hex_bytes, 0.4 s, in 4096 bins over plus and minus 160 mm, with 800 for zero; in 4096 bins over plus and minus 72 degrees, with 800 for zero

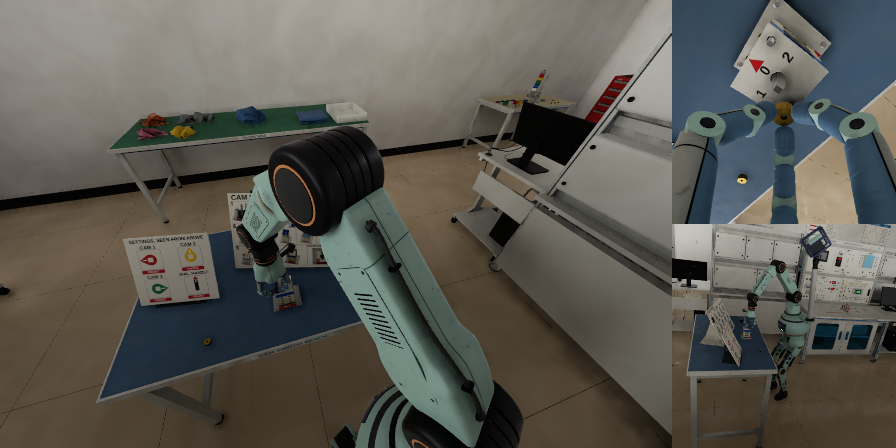R -192 635 390, 0 100 0, 38 0 -92, 15, tips 0 -16 147, 13 8 147, -13 8 146. Base. Camera 748, 0 68 74, 100 0 0

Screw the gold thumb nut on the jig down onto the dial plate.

7FF7FE8108007FF70EFFF80082C7E37C77D77D88357DE7DD800800800
